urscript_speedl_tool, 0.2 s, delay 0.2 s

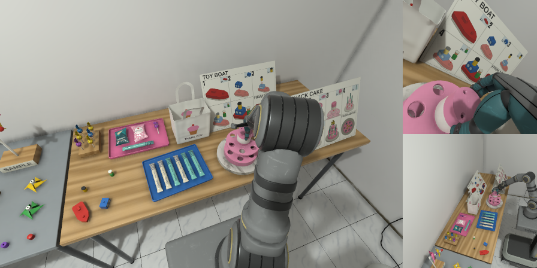R 187 608 552, -1 100 -1, 14 1 99, 50, tips 11 7 104, 18 71 105, 3 69 105. Base. Camera 774, 0 75 67, 100 0 0

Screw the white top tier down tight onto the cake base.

speedl(in_tool([-0.002, 0.001, 0.003, 0.04, 0.00, 1.57]), a=5)
rq_move(142)
set_thumb([0.000, 0.000, 0.000])
set_index([0.000, 0.000, 0.000])
set_middle([0.000, 0.000, 0.000])
set_base([0.000, 0.000, 0.00])
